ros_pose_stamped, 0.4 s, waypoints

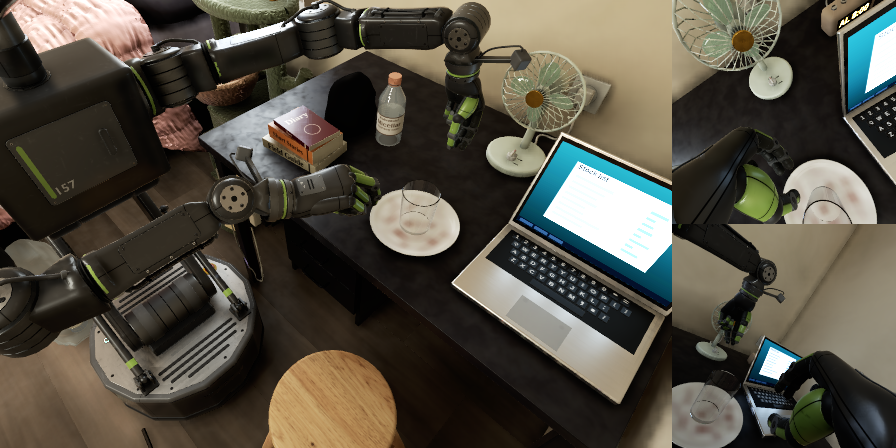R 494 295 925, 25 58 -77, 43 65 63, 25, tips 15 27 124, 24 67 125, 6 67 125, -10 40 66, -21 39 59. L 504 578 902, 12 -49 -86, 1 -87 49, 25, tips 15 -27 124, 24 -66 125, 7 -67 125, -10 -40 66, -22 -39 60. Camera 806 -74 1431, -46 46 -76, 71 71 0
right_pose: {position: {x: 0.4944, y: 0.2948, z: 0.9254}, orientation: {x: 0.254, y: 0.907, z: 0.334, w: 0.047}}
right_gripper: {position: 0.0254}
right_thumb: {thumb_x: 0.0152, thumb_y: 0.0267, thumb_z: 0.1243}
right_index: {index_x: 0.0237, index_y: 0.0670, index_z: 0.1255}
right_middle: {middle_x: 0.0060, middle_y: 0.0672, middle_z: 0.1255}
right_ring: {ring_x: -0.0102, ring_y: 0.0400, ring_z: 0.0658}
right_little: {little_x: -0.0214, little_y: 0.0394, little_z: 0.0592}
left_pose: {position: {x: 0.5035, y: 0.5782, z: 0.9015}, orientation: {x: 0.965, y: 0.019, z: 0.059, w: 0.253}}
left_gripper: {position: 0.0249}
left_thumb: {thumb_x: 0.0150, thumb_y: -0.0267, thumb_z: 0.1243}
left_index: {index_x: 0.0238, index_y: -0.0663, index_z: 0.1255}
left_middle: {middle_x: 0.0065, middle_y: -0.0669, middle_z: 0.1253}
left_ring: {ring_x: -0.0102, ring_y: -0.0400, ring_z: 0.0660}
left_little: {little_x: -0.0215, little_y: -0.0394, little_z: 0.0596}

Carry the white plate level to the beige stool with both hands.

right_pose: {position: {x: 0.4783, y: 0.3588, z: 0.9129}, orientation: {x: 0.124, y: 0.906, z: 0.400, w: 0.056}}
right_gripper: {position: 0.0253}
right_thumb: {thumb_x: 0.0152, thumb_y: 0.0272, thumb_z: 0.1240}
right_index: {index_x: 0.0238, index_y: 0.0670, index_z: 0.1251}
right_middle: {middle_x: 0.0060, middle_y: 0.0670, middle_z: 0.1255}
right_ring: {ring_x: -0.0103, ring_y: 0.0401, ring_z: 0.0658}
right_little: {little_x: -0.0211, little_y: 0.0394, little_z: 0.0590}
left_pose: {position: {x: 0.5032, y: 0.6012, z: 0.9056}, orientation: {x: 0.949, y: 0.028, z: 0.075, w: 0.306}}
left_gripper: {position: 0.0245}
left_thumb: {thumb_x: 0.0152, thumb_y: -0.0274, thumb_z: 0.1239}
left_index: {index_x: 0.0238, index_y: -0.0659, index_z: 0.1250}
left_middle: {middle_x: 0.0065, middle_y: -0.0667, middle_z: 0.1253}
left_ring: {ring_x: -0.0102, ring_y: -0.0400, ring_z: 0.0662}
left_little: {little_x: -0.0213, little_y: -0.0394, little_z: 0.0597}
